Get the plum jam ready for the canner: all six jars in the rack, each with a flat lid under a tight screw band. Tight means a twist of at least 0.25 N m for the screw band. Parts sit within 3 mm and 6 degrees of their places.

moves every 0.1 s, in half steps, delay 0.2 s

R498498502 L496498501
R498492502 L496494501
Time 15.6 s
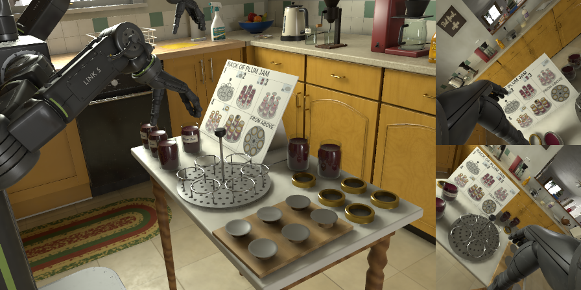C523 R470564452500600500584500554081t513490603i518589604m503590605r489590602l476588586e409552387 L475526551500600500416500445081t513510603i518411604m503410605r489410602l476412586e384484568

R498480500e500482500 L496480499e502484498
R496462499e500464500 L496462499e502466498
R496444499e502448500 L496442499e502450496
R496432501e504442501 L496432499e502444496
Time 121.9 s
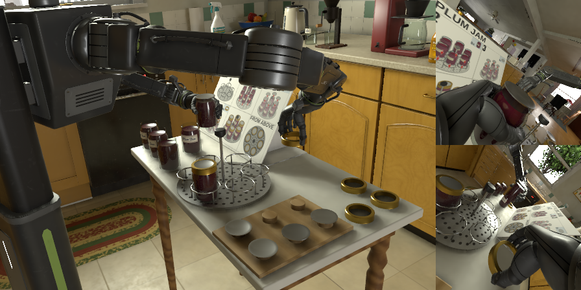C523 R540591484502600505443497582060t513504605i518576605m503578606r490574603l476573591e518526403 L484586533517518403401503483053t513496604i517431605m503430605r489427602l476426591e386552572

R367422618510406502500e536488632
R366426620509408504500e530484646
R366432620509410504500e520480662
R365436622507416505500t499518499m501494499e509466672 Lt499456490m502514497l502507501
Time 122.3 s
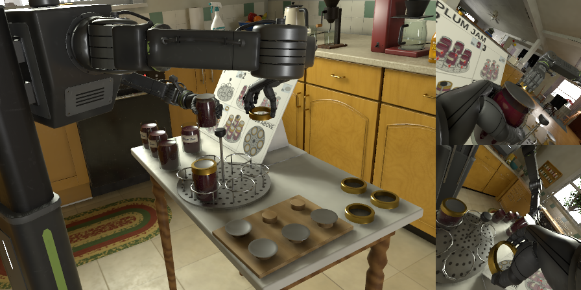C523 R520578502498600509411494545060t513504605i518576605m503578606r490574603l476573591e523525417 L485586533517518403401503483053t513496604i517431605m503430605r489427602l476426591e386552572

R364442621507424505500e491450680 Le504498500
R369450619505436504500e476452673
R377462610504448502500e465468659
R404482584504466502500e466488621
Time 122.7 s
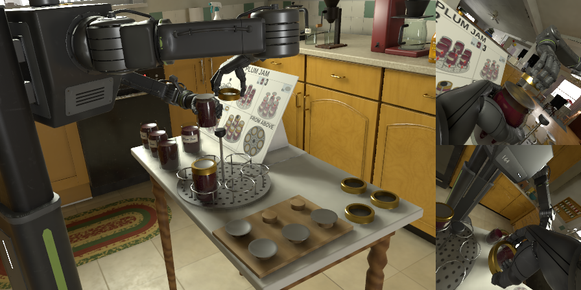C523 R500569521491599511400491502060t513504605i518576605m504578605r490574603l476573591e525521442 L485586533517518403401503483053t512496604i517431605m504430605r489427602l477426591e386552572

R434502556
R464508528
R484508511502498501500
hold
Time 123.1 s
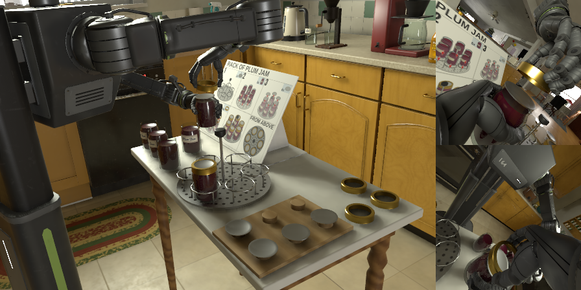C523 R485566534488599510402490483060t512504605i518576605m504578605r490574603l476573591e520517463 L484586534517518403401503483053t512496604i517431605m504430605r489427602l477426591e386552572

hold
hold
hold
Lt501456490
hold
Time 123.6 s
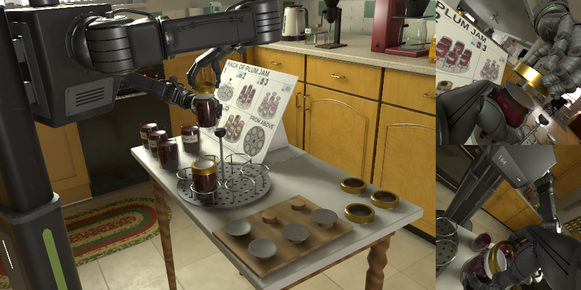C523 R484567535488599510402490483060t512504605i518576605m504578605r490574603l476573591e519517465 L484586534517518403401503483053t512496604i517431605m504430605r489427602l477426591e386552572

hold
R498500495
hold
Rt501518499i499490500r500497500
hold
R498498499
Lt502456490m500514497
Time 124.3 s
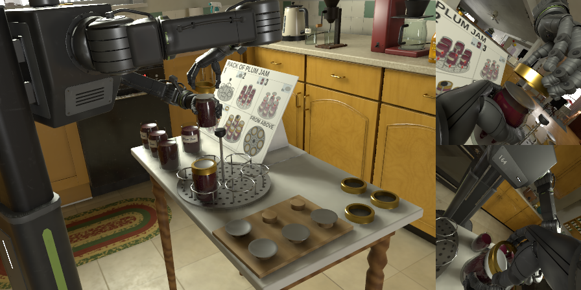C523 R485567535488599510402490483060t513504605i518576605m504578605r490574603l476573591e519518464 L484586534517518403401503483053t512496604i517431605m504430605r489427602l477426591e386552572

hold
R497502497
R497508497
R497512497501500498500
R499514497
